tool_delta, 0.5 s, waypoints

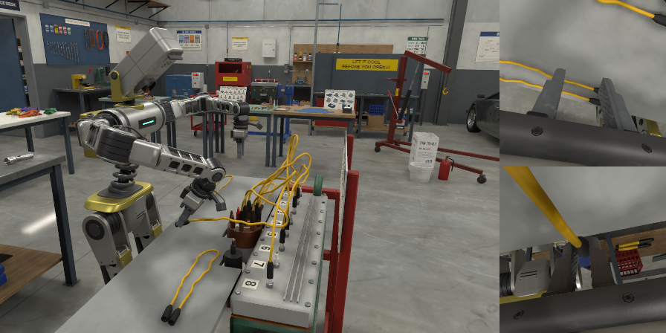R -208 494 1037, -50 86 11, -21 0 -98, 16. L -35 414 1588, 0 100 0, -16 0 -99, 41. Base. Camera 610, 0 28 96, 100 -2 0

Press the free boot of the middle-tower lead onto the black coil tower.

R510510431494555479484 L500500500 B500500500
